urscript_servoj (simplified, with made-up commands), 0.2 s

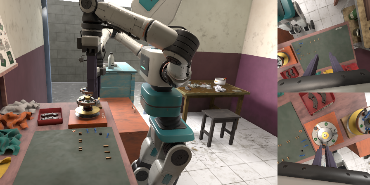R joints 124 17 -116 105 -60 70 102, 391 -44 1007, -1 0 -100, -44 -90 0, 13. L joints 144 60 -118 93 -63 109 26, 407 372 1177, 0 0 -100, 8 100 0, 44. Torso joints 372. Base. Camera 390 1071 1368, -20 -94 -29, -98 19 7
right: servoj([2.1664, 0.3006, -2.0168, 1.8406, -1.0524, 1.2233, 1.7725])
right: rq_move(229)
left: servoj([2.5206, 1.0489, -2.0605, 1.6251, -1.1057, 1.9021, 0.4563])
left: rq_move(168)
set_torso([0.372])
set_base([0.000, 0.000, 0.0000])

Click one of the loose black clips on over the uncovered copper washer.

right: servoj([2.1647, 0.2988, -2.0196, 1.8416, -1.0567, 1.2202, 1.7755])
right: rq_move(255)
set_base([0.000, 0.000, 0.0003])
